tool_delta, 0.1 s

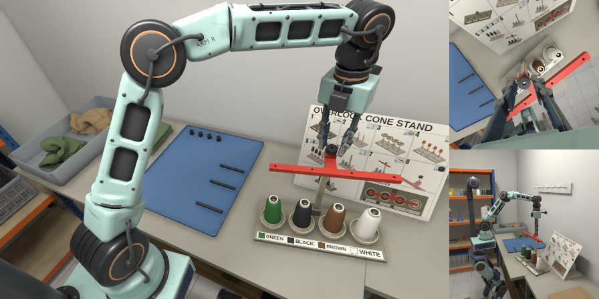R 224 433 448, 1 100 0, 76 0 -64, 36. Base. Camera 757, -8 68 73, 99 11 0

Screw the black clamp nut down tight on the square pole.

R500500500500500451501
